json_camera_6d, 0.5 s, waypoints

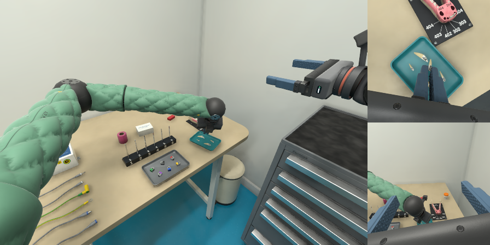R 279 -140 451, -54 -40 74, 81 -49 33, 110. L 115 46 834, -3 49 87, 100 7 0, 5. Camera 1364, 0 -84 -55
{"right": {"position": [0.279, -0.140, 0.451], "rotation": [-0.231, -0.777, -0.585, 0.807, -0.489, 0.332], "gripper": 0.110}, "left": {"position": [0.115, 0.046, 0.834], "rotation": [0.066, -0.870, 0.489, 0.997, 0.075, -0.003], "gripper": 0.005}}

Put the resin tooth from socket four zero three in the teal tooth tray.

{"right": {"position": [0.279, -0.140, 0.450], "rotation": [-0.232, -0.776, -0.586, 0.806, -0.490, 0.331], "gripper": 0.110}, "left": {"position": [0.124, 0.067, 0.875], "rotation": [-0.382, -0.828, 0.410, 0.902, -0.239, 0.359], "gripper": 0.000}}
